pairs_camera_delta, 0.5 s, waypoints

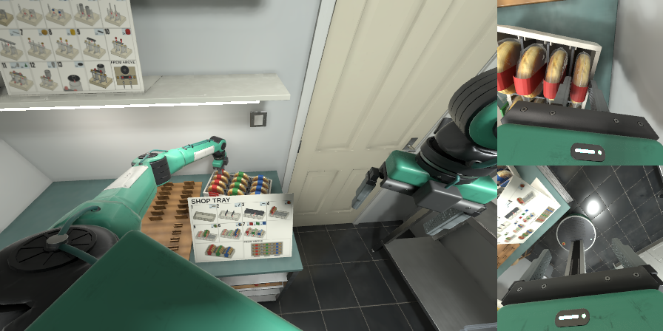R 271 91 319, 0 73 68, 90 30 -32, 110. L -160 41 1013, 1 73 68, 19 -67 72, 32. Base. Head 26 43. Camera 809, 0 -73 -68

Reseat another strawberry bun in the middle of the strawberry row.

R: position x=+0 y=+0 z=+0 | L: position x=+0 y=-22 z=-22 rotation rx=+0.1 ry=+0.0 rz=+0.0 | base forward=+0 left=+0 turn_left=+0.0 | head pan=-0.1 tilt=+0.0
